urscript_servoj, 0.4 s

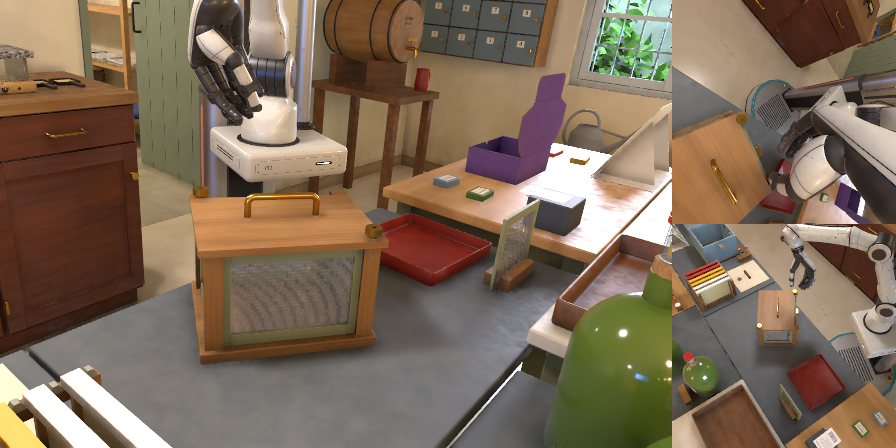R joints 36 19 82 -36 124 84, 507 -244 1087, 40 43 -81, -88 -5 -47, 40, tips 21 36 177, 30 97 178, 6 97 178, -18 98 173, -39 101 155. Torso joints 496. Base. Camera 1435 -606 1282, -79 48 -38, 49 87 8
servoj([0.6237, 0.3280, 1.4318, -0.6261, 2.1706, 1.4706])
rq_move(181)
set_thumb([0.021, 0.036, 0.177])
set_index([0.030, 0.097, 0.178])
set_middle([0.006, 0.097, 0.178])
set_ring([-0.018, 0.098, 0.173])
set_little([-0.039, 0.101, 0.155])
set_torso([0.496])
set_base([0.000, 0.000, 0.0000])

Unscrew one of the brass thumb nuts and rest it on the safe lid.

servoj([0.6019, 0.5070, 1.2810, -0.8239, 2.3618, 1.7780])
rq_move(180)
set_little([-0.039, 0.100, 0.155])
